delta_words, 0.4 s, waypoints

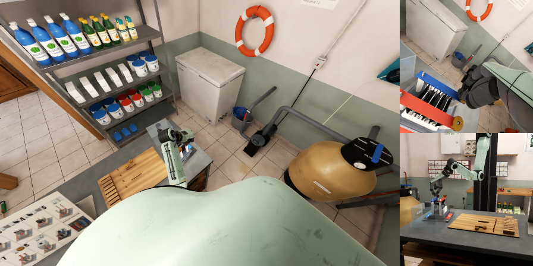R -94 778 473, 0 100 1, 68 0 74, 0, tips 36 56 143, 30 67 149, 9 68 149, -13 52 68. Base. Camera 940, 0 82 58, 100 0 0

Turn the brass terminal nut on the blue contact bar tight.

R left 2 near 6 ccw 1 open 9t494487505i500501500m497505502r500499500
